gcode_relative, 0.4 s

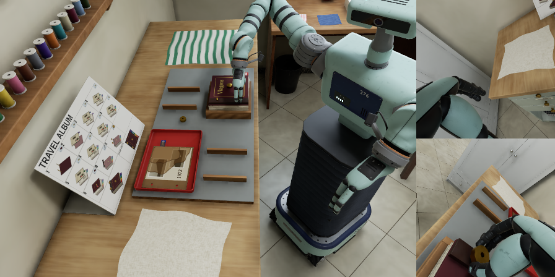R 346 -319 1015, 0 0 -100, 76 65 0, 21, tips 12 21 104, 20 54 106, 6 55 105. L 497 260 1205, 0 0 -100, -100 0 0, 81, tips 13 10 103, 18 -89 104, 3 -90 105. Base. Camera 903 391 1798, -32 -58 -75, -82 56 -8

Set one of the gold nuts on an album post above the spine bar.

T1 G91 G1 X0.0 Y0.0 Z0.0 A-0.2 B0.1 C14.0 S31.7
T1 M100 (thumb) -0.1 -6.8 0.2
T1 M100 (index) 0.2 7.9 0.3
T1 M100 (middle) 0.1 6.2 0.3
